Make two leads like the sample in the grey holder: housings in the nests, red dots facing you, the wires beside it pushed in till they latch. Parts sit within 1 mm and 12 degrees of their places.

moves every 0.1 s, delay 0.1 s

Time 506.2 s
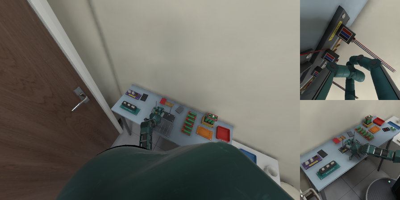C555 R523690359547515587498402518008t500522618i506504650m493504650e494648248 E465555

Rt500499500
Rt500499500
R499499498
R497493489499500500500t500500499
R495488481498498499500
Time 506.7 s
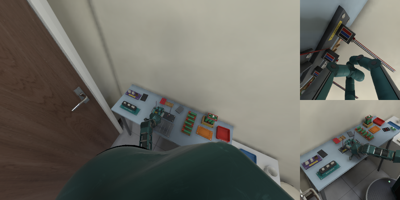C555 R523689358547516587498402519008t500521619i506504650m493504650e494648246 E465555

R494487484495493496500t500501498
R495488492492489493500
R496491498491487491500t500501500
R497495500491487490500t500500501
R497498500491487490500t500500502
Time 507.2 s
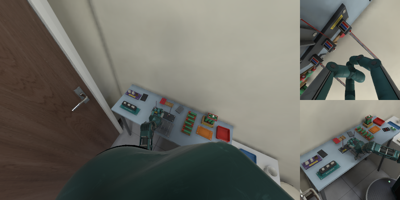C555 R520684353535522591486405528008t500522617i506504650m493504650e494648240 E465555

R497499499491486490500t500500501
R498500499491486490500t500499500
R498501499492487490500t500499500
R498501500492487490500t500499500
R498502500491486490500t500500499
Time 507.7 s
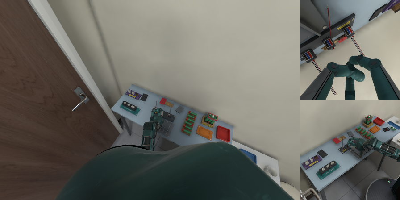C555 R518684353515533593458417536008t500521618i506504650m493504650e494648240 E465555

R497502500491486490500
R498502500492486490500t500501498
R498503500492487490500t500501499
R498503499492487490500t500501500
R498503499491486490500t500500502
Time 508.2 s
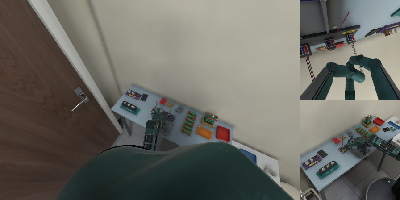C555 R516685352499547589434433534008t500522617i506504650m493504650e494648242 E465555

R498502500491486490500t500500502
R498502500492486491500t500500501
R498502499492486491500t500499500
R498502499491486490500t500499500
R498502500491486490500
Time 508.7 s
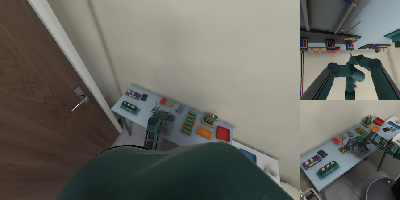C555 R515687352486561578416451523008t500522618i506504650m493504650e495648247 E465555

R498503500492486491500t500500499
R498502500492486491500
R498502499492486490500t500501498
R499501499492486490500t500501499
R499501499491486491500t500501500
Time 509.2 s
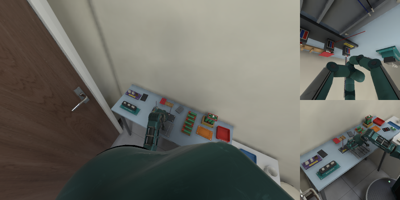C555 R513689351480576562405470505008t500522617i506504650m493504650e496647252 E465555

R498502499491486491500t500500502
R498502500492486491500
R498502500492486491500
R499501500491486491500t500499500
R499502499491486491500
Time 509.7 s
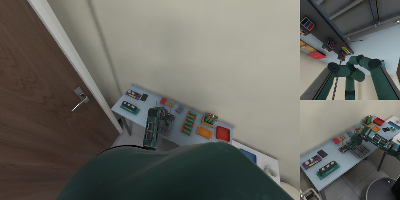C555 R513690350480587546402485485008t500522619i506504650m493504650e497646257 E465555

R499502499492486491500
R499502499492486491500t500500499
R499502499492486491500
R499501499492485491500t500501498
R499502499491485491500t500501499
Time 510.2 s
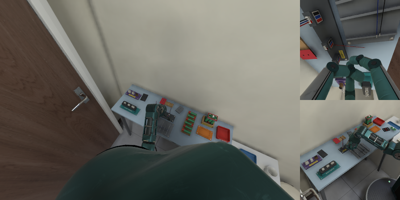C555 R512691349487596524409498459008t500522617i506504650m493504650e496645263 E465555

R499503500491486491500t500501500
R499504500492487492500t500500502
R499505499493487493500t500500502
R499505499494489493500t500500501
R500506499495491494500t500499500
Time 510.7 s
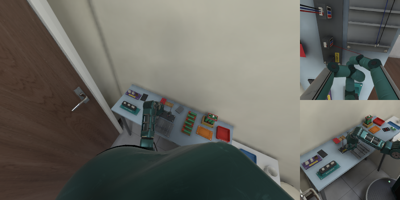C555 R512693348498600507423503436008t500522619i506504650m493504650e496644267 E465555

R500509499496494497500t500499500
R499510499498497499500
R499507500t500500499
hold
hold
